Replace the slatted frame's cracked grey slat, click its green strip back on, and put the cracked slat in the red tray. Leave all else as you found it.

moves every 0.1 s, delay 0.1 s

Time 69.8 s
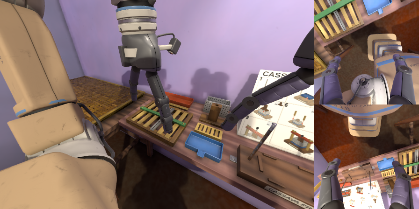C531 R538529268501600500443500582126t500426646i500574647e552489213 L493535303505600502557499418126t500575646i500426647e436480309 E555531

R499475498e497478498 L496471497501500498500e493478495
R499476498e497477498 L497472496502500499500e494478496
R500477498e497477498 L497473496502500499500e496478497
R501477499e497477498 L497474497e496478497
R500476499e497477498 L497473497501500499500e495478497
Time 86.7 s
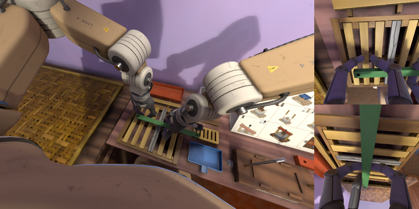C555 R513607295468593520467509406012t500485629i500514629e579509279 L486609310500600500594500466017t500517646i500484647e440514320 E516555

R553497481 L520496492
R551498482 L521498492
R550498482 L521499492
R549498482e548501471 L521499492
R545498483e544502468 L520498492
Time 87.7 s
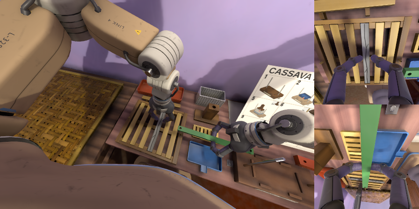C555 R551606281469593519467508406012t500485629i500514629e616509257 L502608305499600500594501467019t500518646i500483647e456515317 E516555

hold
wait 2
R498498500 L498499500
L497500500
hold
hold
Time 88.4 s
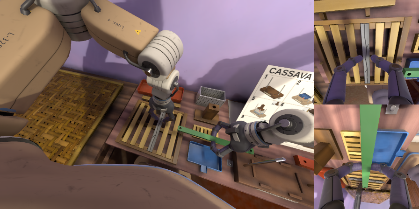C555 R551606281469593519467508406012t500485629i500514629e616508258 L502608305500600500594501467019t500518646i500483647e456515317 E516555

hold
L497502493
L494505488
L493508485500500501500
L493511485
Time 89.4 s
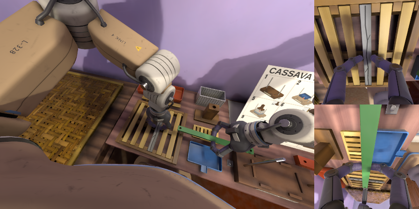C555 R551606281469593519467508406012t500485629i500514629e616508258 L499615298499600500594501467019t500518646i500483647e457520317 E516555

hold
Rt500518486i500473483 Li500505500
hold
Li500505500
hold
Rt500517489i500471481 Lt500494498i500509496
hold
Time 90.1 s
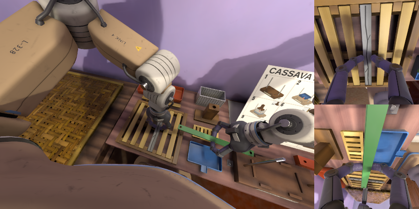C555 R551606281469593519467508406012t500486627i500515631e616508258 L499615299498600500594502467015t500518646i500486647e457519317 E516555

Rt500516490i500470479
hold
Li500506498
Lt500496499i500508497
Li500509497
Lt500495498i500510496
L500499499i500511496
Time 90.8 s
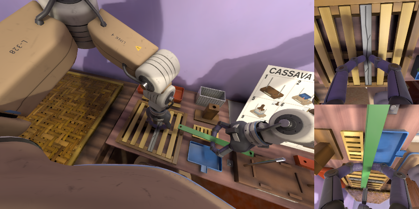C555 R551606281469593519467508406012t500486628i500515631e616508258 L499615299499600500594501467006t500513644i500490645e457519317 E516555

Lt500495498i500512495
Rt500516490i500471477 L499499499t500494498i500513494
L499498499t500493497i500514493
Lt500492497i500515493
L499498499t500491496i500516492
L499497499
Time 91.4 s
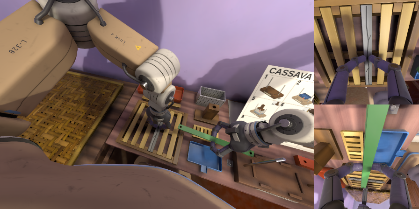C555 R551606281469593519467508406012t500486628i500514631e616508258 L499614299499600500594501467006t500513644i500491645e457519317 E516555

Lt500489495i500518491
L499497499t500488495i500519490
L499495499t500487494i500520489
L499491499t500486494i500521489
L499487499t500485493i500522488
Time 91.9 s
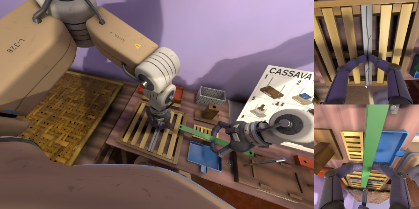C555 R551606281469593519467508406012t500486628i500514631e616508258 L499613298499600500594501467006t500514645i500491645e457518317 E516555

L499488499i500523487
hold
Rt500516491
L499499500
hold
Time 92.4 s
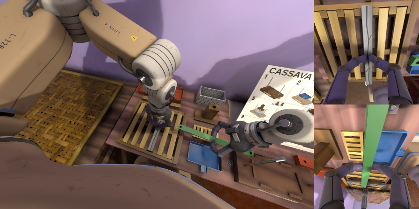C555 R551606281469593519467508406012t500485628i500514631e616508258 L499609298499600500594501467005t500514645i500492645e456516317 E516555

L499498502500498500500
L499496505500495500500
L499494510501491499500e495495500
L500492516501486498500
L500491521501482498500
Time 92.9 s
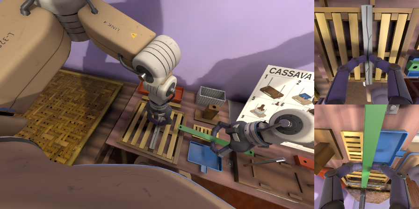C555 R551605281469593519467508406012t500485628i500514631e616508258 L500608302499600501597501477005t500514645i500492645e454514317 E516555

L501492522501482499500
L501494522501482499500
L501495523501481498500
L501497524501480498500
L500498524501480498500
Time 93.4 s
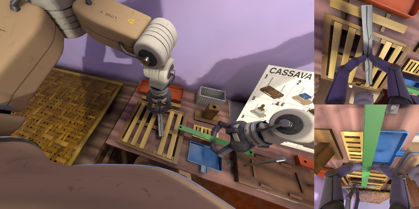C555 R551605281469593519467508406012t500485628i500514630e616508258 L501605315501600502599498512005t500514645i500492645e450514318 E516555

L500498524502481498500
Ri500471477 L501498524502481498500
L501499523501481498500
L501499523501482498500
L501499523502482498500e504500499
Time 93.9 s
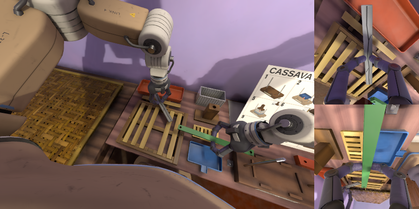C555 R551605281469593519467508406012t500485629i500514630e616508258 L502605328503600504588495547005t500514645i500492645e449517319 E516555

L501499524502481498500e507496497
L501498523501481498500
L501498523501481498500
L501499524501481498500
L500499524502481499500
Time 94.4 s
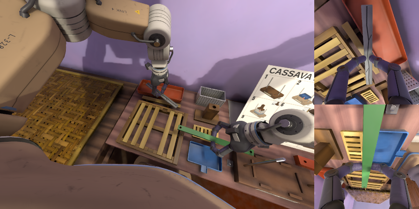C555 R551606281469593519467508406012t500485629i500514630e616508258 L503605342504600507566492575005t500514645i500492645e452517319 E516555

L501499524502481499500
L501499524502480498500
L501503522501482498500
L500509520501485498500
L500515514501489499500
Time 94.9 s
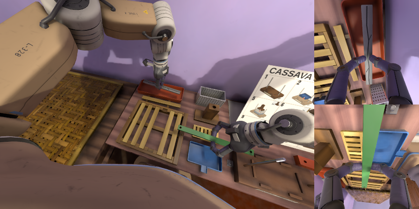C555 R551605281469593519467508406012t500485629i500514630e616508258 L504606355504599510536489593005t500514645i500492645e460523317 E516555

L500520508
L500521503
L498519501501500500500
L499513500
L499505499
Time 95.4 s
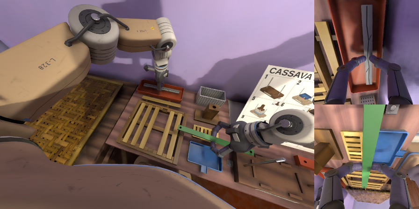C555 R551605281469593519467508406012t500485629i500514630e616508257 L505617359503599511529489595005t500514645i500492645e463531316 E516555

hold
hold
hold
hold
L497498498
hold
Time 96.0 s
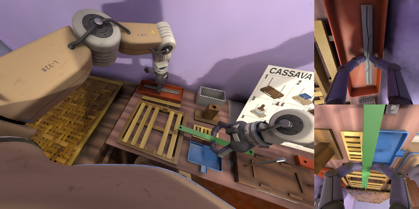C555 R551606281469593519467508406012t500485629i500514630e616508257 L505618359503599511529488595005t500514645i500492645e463531316 E516555

hold
L499499498
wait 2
L498499498t500489495i500516492
Lt500496499i500503498
L498493498t500502501i500493501
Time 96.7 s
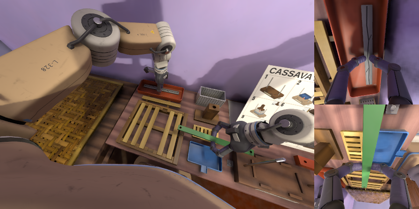C555 R551605281469593519467508406012t500485629i500514630e616508257 L505618359503599511529488595005t500514645i500492645e463531317 E516555

L498485498t500503502i500492502
L498476496i500491502
L497471492498500500500i500496501
L493478479494501501500
Rt500516491i500471476 L489489465491501503500t500500499e490486502
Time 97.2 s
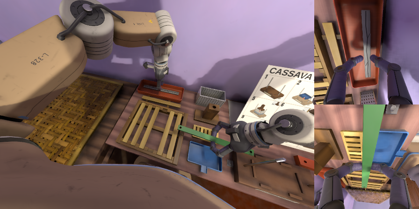C555 R551605281469593519467508406012t500485629i500514630e616508257 L504608357503599510530490595016t500517647i500484647e460523317 E516555

L488496461492501503500e488486502
L489500465494500502500e487492503
L491502474495500501500e490498503
Rt500518489i500473480 L494502483
L497501491
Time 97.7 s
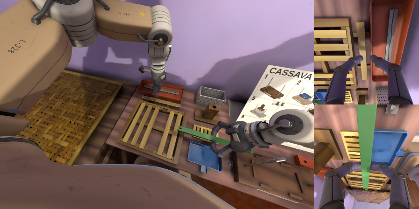C555 R551606281469593519467508406012t500484630i500512628e616508258 L499607340500600498531502595016t500517646i500484647e453519319 E516555

hold
L499499498500500500500
hold
hold
L504501498i500501500
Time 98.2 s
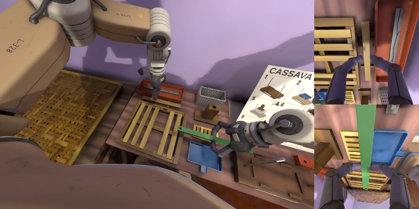C555 R551606281469593519467508406012t500484630i500513628e616508258 L499608339499600498531502595016t500517646i500484647e452519319 E516555

Rt500519487i500473481 L509505496t500495498i500508497
L514508493t500500501i500501500
L516510493t500493498i500510496
L511511495t500502501i500498501
L504511497500499500500t500501500
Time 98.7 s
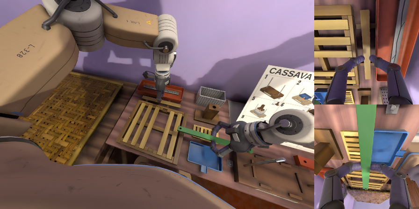C555 R551606281469593519467508406012t500484630i500513628e616508258 L506612336499600498531502595006t500513645i500490645e460523317 E516555

L500509498t500503501
L499507499
Ri500474482 L499504499
hold
Li500499501
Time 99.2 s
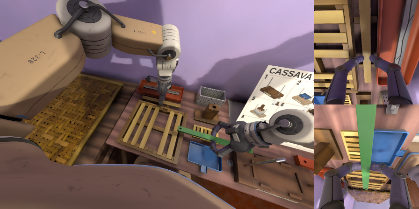C555 R551606281469593519467508406012t500484630i500513628e616508258 L506616336499600498530502595012t500515646i500486646e460525317 E516555

Lt500500501
L498500499t500498500i500503499
Lt500496499i500508497
L498501499t500495498i500509496
Li500508497
Li500507498
Rt500519486i500474483
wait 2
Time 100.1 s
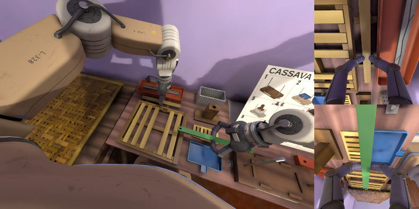C555 R551606281469593519467508406012t500484630i500513629e616508258 L506616336499600498530502595009t500513645i500488646e460526317 E516555

L498500499t500494498i500509497
Li500510497
Lt500493498i500511496
L498499499t500493497i500513495
hold
L498499499t500493497i500514494
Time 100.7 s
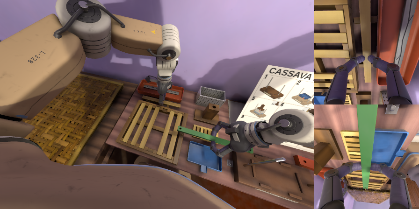C555 R551606281469593519467508406012t500484630i500513629e616508258 L506616336499600498530502595006t500511645i500489646e460525317 E516555

Lt500492497i500516493
L499498499t500491496i500517492
L499497499
Rt500519486i500474484 L498496499t500488495i500518491
L498493499t500487494i500519490
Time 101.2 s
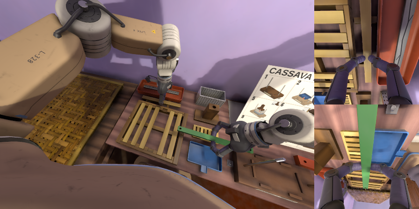C555 R551606281469593519467508406012t500484630i500513629e616508258 L506615336499600498530502595005t500512645i500490646e460525317 E516555

L499489499i500520490
L499486499t500486493i500522489
L499490499t500485493i500523488
Ri500472482
Lt500484492i500524487
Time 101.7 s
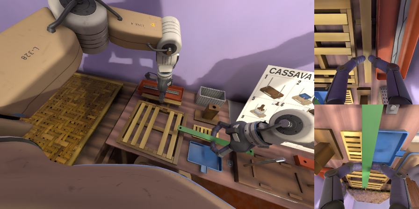C555 R551606281469593519467508406012t500485629i500514630e616508258 L506611336499600498530502595005t500512645i500490646e460522317 E516555

hold
L498498498500501500500
Ri500472480 L498497496500504500500
L498494494501507499500
L497491492501511498500
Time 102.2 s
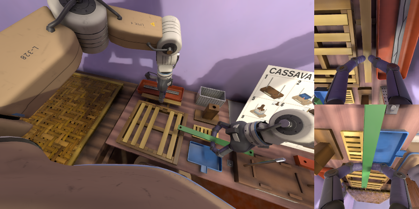C555 R551606281469593519467508406012t500485628i500514631e616508258 L506611335499600498534502594005t500512645i500490646e459521317 E516555

L496489489501516498500
L496489487501518498500
L496490486501519498500
L496492485501519498500
L496495484501519498500
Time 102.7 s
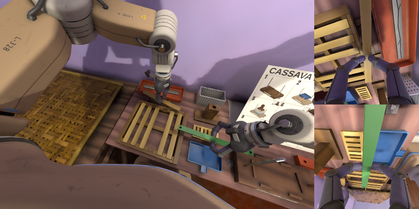C555 R551606281469593519467508406012t500485628i500514631e616508258 L505606329503600500561498579005t500512645i500490646e453516318 E516555

L495497483501519498500
L495497483501519498500
Rt500517489i500471479 L495498483501518498500
L496499483501518497500
L496499482501519497500e493495500
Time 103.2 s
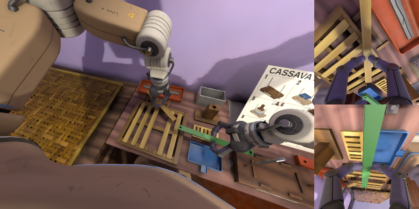C555 R551606281469593519467508406012t500485628i500514631e616508258 L503605321507600501585493552005t500512645i500490646e447514319 E516555

L495499483501519498500
L495499483501519498500
L496499482501519498500
L496499482501519498500
L496499483501518498500
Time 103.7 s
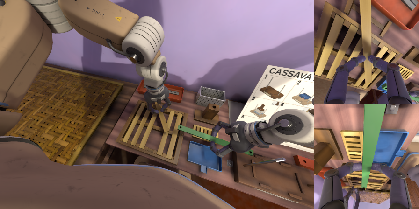C555 R551606281469593519467508406012t500485629i500514631e616509258 L501605311511599500598489519005t500512645i500490646e444511319 E516555

L495498483501519498500
L495498482501519498500
L496499483502519497500
L496501483502518497500
L495504483501517498500
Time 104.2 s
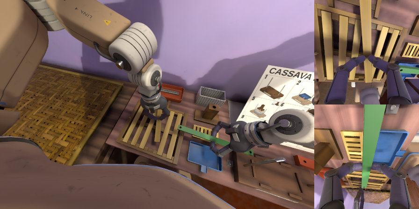C555 R551606281469593519467508406012t500485629i500514631e616509258 L499605302516599498597484483005t500512645i500490646e442511319 E516555

L496507485500514499500
L497511489500508499500
L498513493500503500500
L499509497
hold
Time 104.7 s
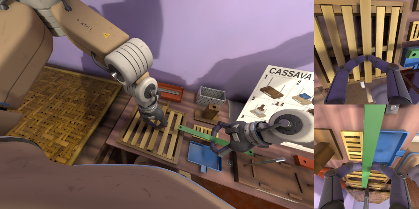C555 R551606281469593519467508406012t500485629i500514631e616509258 L498611297517599496592483466005t500512645i500490646e444515320 E516555

L499499499
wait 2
Ri500471478
L499499500
L500499500
L500499500
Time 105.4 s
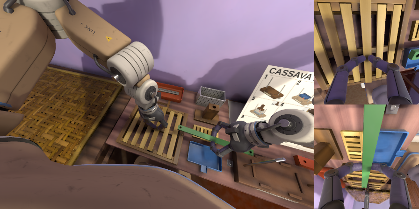C555 R551606281469593519467508406012t500485629i500514631e616509258 L498611297517599496593483466005t500512645i500490646e444515320 E516555

Le501498499
hold
hold
L500499499501500499500
L501500498
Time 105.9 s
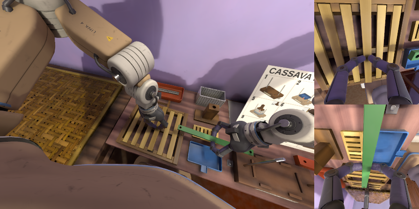C555 R551606281469593519467508406012t500485629i500514631e616509258 L498611297517598497593483466005t500512645i500490646e444514320 E516555

L500502498
L499502499
L499501499
L499500498
L499500497
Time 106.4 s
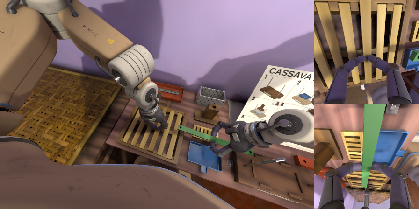C555 R551606281469593519467508406012t500485629i500514631e616509258 L499612297517598497592483466005t500512645i500490646e445515320 E516555

L498499497499500500500
L498499499
L498499501498500500500
Rt500517490i500471477
L498500500500500502500
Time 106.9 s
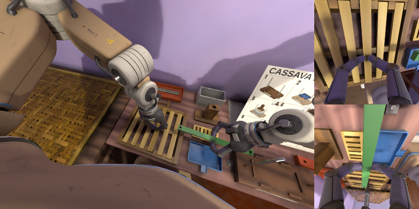C555 R551606281469593519467508406012t500485629i500514630e616509258 L498613296517598494593482467005t500512645i500490646e444516320 E516555

L500500499503500508500
L503501498505500513500
L503502497504500511500
L501504498502500505500
hold
